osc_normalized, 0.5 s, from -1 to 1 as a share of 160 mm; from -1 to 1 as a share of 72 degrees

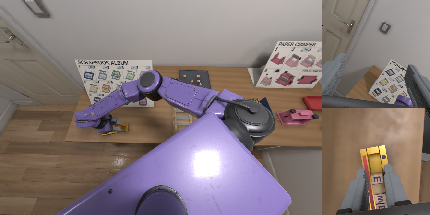R 407 71 848, -13 -35 -93, -93 36 0, 27. L 331 436 1260, 96 -27 -7, -23 -92 32, 94. Base. Head -33 64. Camera 102 -33 1528, 36 -24 -90, -54 -84 0

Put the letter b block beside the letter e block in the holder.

[-0.053, -0.278, 0.125, 0.167, -0.101, 0.120, 0.42, 0.000, 0.000, 0.000, 0.000, 0.000, 0.000, -1.00, 0.000, 0.000, 0.000, 0.000, 0.000]
